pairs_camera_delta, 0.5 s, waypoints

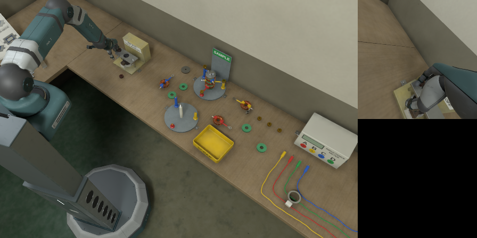R -375 -382 1648, 5 52 85, 23 -84 49, 24, tips 16 18 124, 16 70 124, 6 43 74. Base. Camera 1279, -5 -52 -85

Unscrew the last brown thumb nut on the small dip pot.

position x=+28 y=-7 z=+3 rotation rx=+0.1 ry=+1.0 rz=+1.9 grip=+4 thumb thumb_x=+0 thumb_y=+0 thumb_z=+0 index index_x=-2 index_y=+10 index_z=+2 middle middle_x=+0 middle_y=+0 middle_z=-1 | base forward=+0 left=+0 turn_left=-0.1
